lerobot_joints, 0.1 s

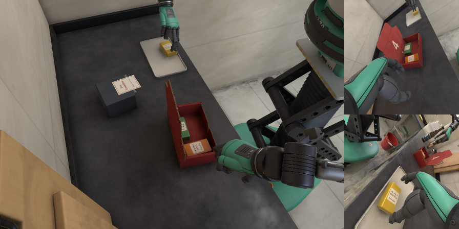R joints 41 49 -24 69 93 -91 -112, 511 -354 60, 25 8 -97, -30 95 0, 96, tips 15 -10 123, 24 104 125, 7 104 126, -10 40 66, -21 39 59. L joints 32 86 -32 111 108 -55 -43, 438 311 157, 0 0 -100, -53 85 0, 55, tips 15 -12 125, 24 -82 125, 7 -82 125, -10 -40 66, -21 -39 59. Torso joints 248. Base. Camera 632 571 743, -9 -61 -79, -99 15 0
{"right_j1.pos": 41.0, "right_j2.pos": 49.1, "right_j3.pos": -24.3, "right_j4.pos": 69.0, "right_j5.pos": 92.9, "right_j6.pos": -91.5, "right_j7.pos": -112.1, "right_grip.pos": 100, "right_thumb_x.pos": 14.6, "right_thumb_y.pos": -10.0, "right_thumb_z.pos": 123.2, "right_index_x.pos": 24.3, "right_index_y.pos": 103.7, "right_index_z.pos": 124.7, "right_middle_x.pos": 6.7, "right_middle_y.pos": 104.0, "right_middle_z.pos": 125.5, "right_ring_x.pos": -9.7, "right_ring_y.pos": 40.4, "right_ring_z.pos": 66.0, "right_little_x.pos": -21.0, "right_little_y.pos": 39.2, "right_little_z.pos": 59.3, "left_j1.pos": 31.8, "left_j2.pos": 86.0, "left_j3.pos": -32.1, "left_j4.pos": 111.3, "left_j5.pos": 108.5, "left_j6.pos": -55.1, "left_j7.pos": -43.2, "left_grip.pos": 57, "left_thumb_x.pos": 14.7, "left_thumb_y.pos": -12.0, "left_thumb_z.pos": 124.6, "left_index_x.pos": 24.0, "left_index_y.pos": -81.8, "left_index_z.pos": 125.2, "left_middle_x.pos": 6.6, "left_middle_y.pos": -81.9, "left_middle_z.pos": 125.2, "left_ring_x.pos": -9.8, "left_ring_y.pos": -40.4, "left_ring_z.pos": 65.9, "left_little_x.pos": -21.1, "left_little_y.pos": -39.2, "left_little_z.pos": 59.2, "t1.pos": 248.3, "forward.pos": 0.0, "left.pos": 0.0, "turn_left.pos": 0.0}

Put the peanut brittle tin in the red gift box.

{"right_j1.pos": 40.3, "right_j2.pos": 47.8, "right_j3.pos": -24.9, "right_j4.pos": 66.5, "right_j5.pos": 91.9, "right_j6.pos": -90.0, "right_j7.pos": -114.5, "right_grip.pos": 100, "right_thumb_x.pos": 14.7, "right_thumb_y.pos": -10.1, "right_thumb_z.pos": 123.2, "right_index_x.pos": 24.2, "right_index_y.pos": 103.7, "right_index_z.pos": 124.7, "right_middle_x.pos": 6.6, "right_middle_y.pos": 103.3, "right_middle_z.pos": 125.5, "right_ring_x.pos": -9.8, "right_ring_y.pos": 40.4, "right_ring_z.pos": 66.0, "right_little_x.pos": -21.2, "right_little_y.pos": 39.3, "right_little_z.pos": 59.1, "left_j1.pos": 31.8, "left_j2.pos": 86.0, "left_j3.pos": -32.1, "left_j4.pos": 111.4, "left_j5.pos": 108.5, "left_j6.pos": -55.0, "left_j7.pos": -43.2, "left_grip.pos": 57, "left_thumb_x.pos": 14.8, "left_thumb_y.pos": -12.6, "left_thumb_z.pos": 124.6, "left_index_x.pos": 24.0, "left_index_y.pos": -82.0, "left_index_z.pos": 125.2, "left_middle_x.pos": 6.6, "left_middle_y.pos": -82.0, "left_middle_z.pos": 125.2, "left_ring_x.pos": -9.8, "left_ring_y.pos": -40.4, "left_ring_z.pos": 66.0, "left_little_x.pos": -21.7, "left_little_y.pos": -39.5, "left_little_z.pos": 59.1, "t1.pos": 248.3, "forward.pos": 0.0, "left.pos": 0.0, "turn_left.pos": 0.0}
